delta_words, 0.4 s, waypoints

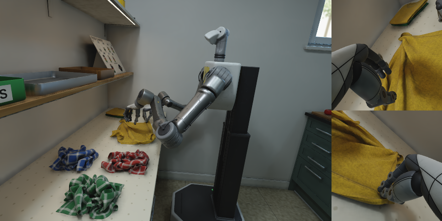R -120 479 1419, -7 100 -1, -99 -7 -8, 0, tips 18 50 134, 27 55 136, 4 51 136, -12 52 132. L -197 407 1179, -8 100 6, 77 10 -62, 39, tips 14 -23 134, 25 -78 135, 6 -78 136, -12 -79 131. Base. Camera 1313, 2 26 97, 100 -7 0

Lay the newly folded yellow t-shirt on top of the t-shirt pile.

R right 0t505535480i491474487m501488493 L right 107 down 39 near 44 tipnear 1 ccw 25 tipright 2 close 1t500499500m500501500 B500500500
